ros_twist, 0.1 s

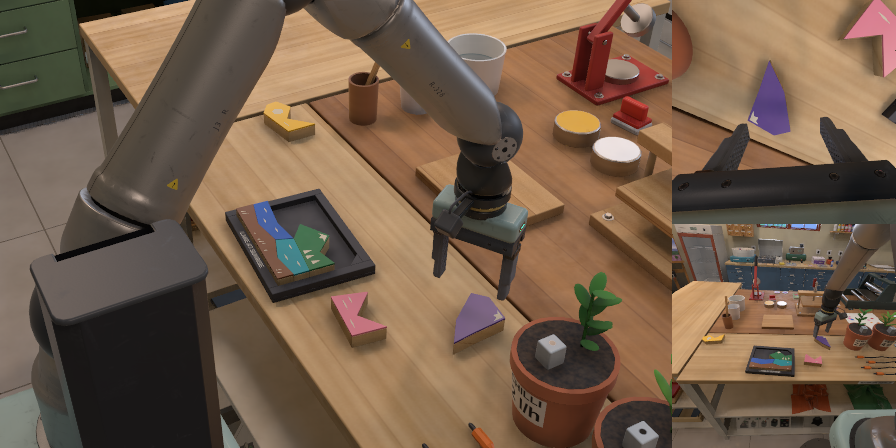R 63 -493 75, 1 1 -100, 85 53 1, 80. Base. Camera -683 117 889, 70 -38 -61, -48 -88 0

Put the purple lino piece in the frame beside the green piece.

twist: {linear: {x: -0.059, y: -0.035, z: -0.028}, angular: {x: -0.04, y: 0.02, z: 0.15}}
gripper: {position: 0.080}
cmd_vel: {linear: {x: 0.000, y: 0.000}, angular: {z: 0.00}}
